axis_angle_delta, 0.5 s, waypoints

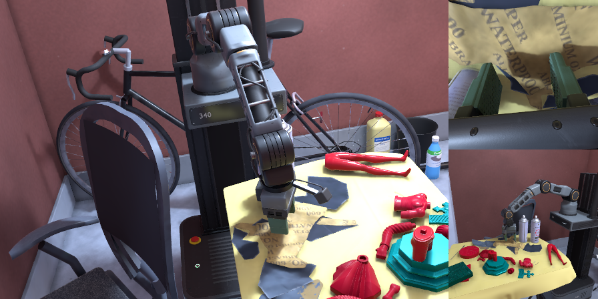R 628 80 829, -12 6 -99, 89 -44 -13, 56. Camera 1487 -65 1486, -88 4 -47, 11 99 -13

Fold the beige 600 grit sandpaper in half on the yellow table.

position: 0.7 0.3 -0.6; rotation: -0.38 -0.81 -0.45 6.8; gripper: 9.4
